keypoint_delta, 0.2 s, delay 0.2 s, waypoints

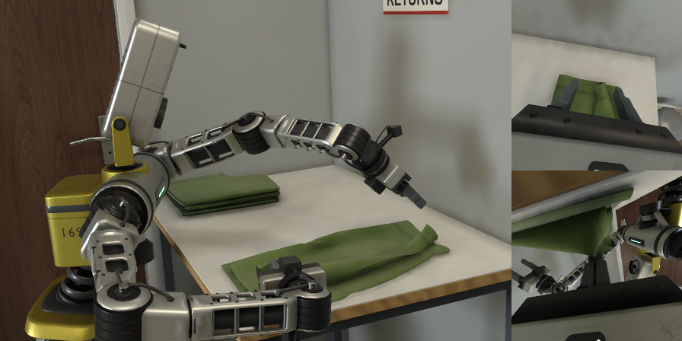R 7 487 1160, -23 5 97, -97 0 -23, 2. L 313 449 1415, 64 70 30, 33 10 -94, 64. Base. Camera 1389, -2 25 97, 100 7 0

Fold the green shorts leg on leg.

R504526489494478499503478501 L500501500501500500501499500 B500500500
